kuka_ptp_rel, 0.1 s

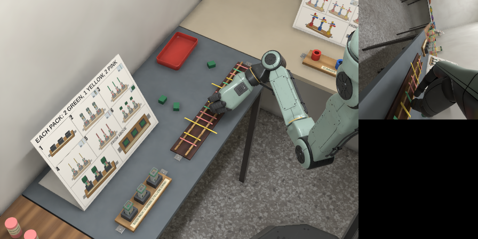R joints 49 7 98 57 -100 -129, 512 -200 43, 65 -3 -76, 15 99 9, 0, tips 19 43 148, 22 69 150, 8 53 90, -13 48 80. Torso joints 676. Base. Camera 132 928 1449, 26 -57 -78, -90 -43 1

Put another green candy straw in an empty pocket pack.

PTP_REL {A1 0.00, A2 -0.07, A3 -0.78, A4 -0.10, A5 0.47, A6 -0.72}
GRIP(0.3)
